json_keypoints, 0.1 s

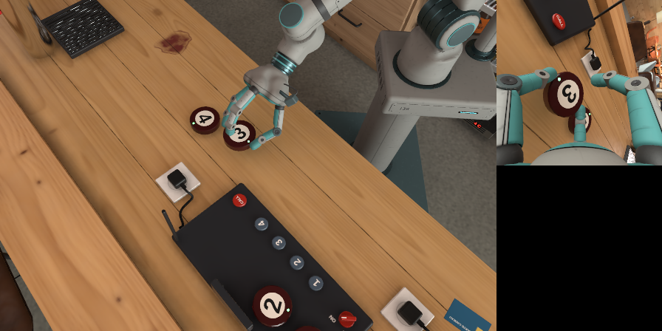R 352 -527 94, 63 -52 -58, -32 -85 41, 75, tips 0 -53 179, 28 17 175, -47 30 180. Camera 896 -460 926, -48 -3 -88, -8 100 0
{"arm": {"points": [276.4, -465.5, 163.2, 367.6, -486.8, 74.5, 336.8, -567.9, 113.1], "thumb": [0.0, -53.3, 179.2], "index": [28.4, 16.6, 175.2], "middle": [-46.8, 30.0, 179.8]}}

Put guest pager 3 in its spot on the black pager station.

{"arm": {"points": [317.5, -464.7, 172.0, 406.5, -491.4, 88.0, 386.4, -553.7, 117.1], "thumb": [1.0, -36.3, 175.2], "index": [27.4, 15.6, 174.2], "middle": [-30.8, 9.0, 173.8]}}
